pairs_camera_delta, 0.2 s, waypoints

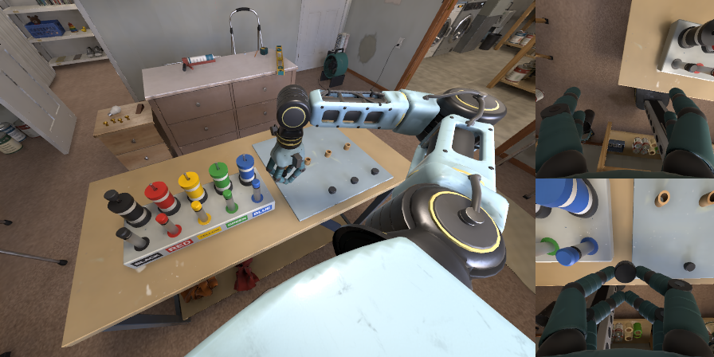R 52 -7 533, 1 61 79, 90 -35 26, 22, tips 18 -18 131, 19 20 131, -19 6 127, -19 -6 127. L -520 139 230, 0 62 79, 81 -46 36, 112, tips 19 66 131, 19 -66 131, -19 -66 131, -19 66 131. Base. Head -35 52. Camera 591, 0 -62 -79

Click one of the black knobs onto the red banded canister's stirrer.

R: position x=-62 y=-20 z=-26 rotation rx=+0.1 ry=-0.1 rz=+0.1 grip=-15 thumb thumb_x=+0 thumb_y=+16 thumb_z=-6 index index_x=+0 index_y=-24 index_z=-10 middle middle_x=+0 middle_y=-7 middle_z=-4 ring ring_x=+0 ring_y=+7 ring_z=-4 | L: position x=+0 y=+0 z=+0 rotation rx=+0.1 ry=+0.0 rz=+0.0 | base forward=+0 left=+0 turn_left=+0.0
